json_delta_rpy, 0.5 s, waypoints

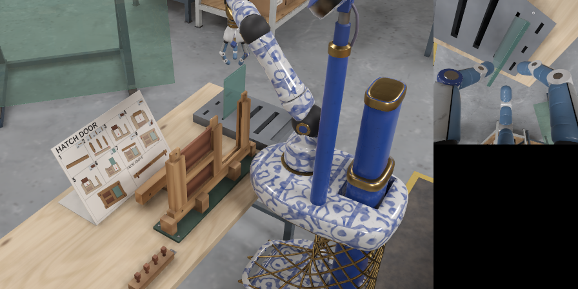R 514 -251 239, 0 0 -100, 100 -4 0, 38, tips 0 -27 147, 23 13 146, -23 14 146. Base. Camera -423 1317 1286, 42 -65 -63, -84 -55 0

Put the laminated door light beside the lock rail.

{"arm": {"position": {"x": 0.7, "y": 0.3, "z": -63.9}, "rotation": {"roll": -0.1, "pitch": -0.1, "yaw": 0.0}, "grip": 0.26, "thumb": {"thumb_x": 0.0, "thumb_y": 1.4, "thumb_z": 0.0}, "index": {"index_x": -0.8, "index_y": -0.4, "index_z": 0.1}, "middle": {"middle_x": 0.0, "middle_y": 0.1, "middle_z": 0.1}}}
